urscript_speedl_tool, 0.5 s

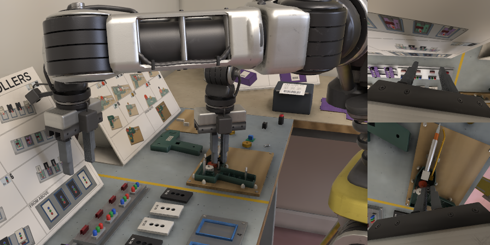R 80 455 948, 0 100 0, 98 0 20, 11. L -212 395 803, 0 100 0, 49 0 87, 52. Base. Camera 495, 0 36 93, 100 1 0

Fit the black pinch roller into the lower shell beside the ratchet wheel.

speedl(in_tool([-0.001, 0.000, 0.005, 0.00, 0.01, 0.00]), a=5) # right
rq_move(207) # right
speedl(in_tool([0.000, 0.000, 0.000, 0.00, 0.00, 0.00]), a=5) # left
rq_move(133) # left
set_base([0.000, 0.000, 0.000])
